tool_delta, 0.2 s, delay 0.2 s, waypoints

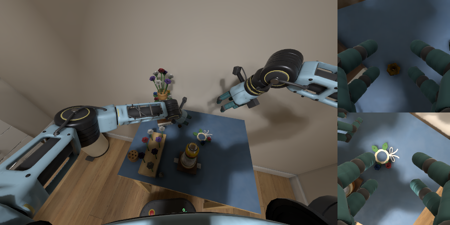R 237 368 342, -12 93 35, 95 0 32, 41, tips 19 -28 131, 19 29 131, -19 29 131, -19 -29 131. L 74 567 422, 29 85 45, 84 0 -54, 36, tips 19 26 132, 19 -26 131, -19 -26 131, -19 26 131. Base. Camera 649, 0 78 63, 100 0 0

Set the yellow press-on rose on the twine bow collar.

R499500500500500500499t500500500i500500500m500500500r500499500 L471499543500500501501t500501500i500500499m500499500r500500500 B500500500
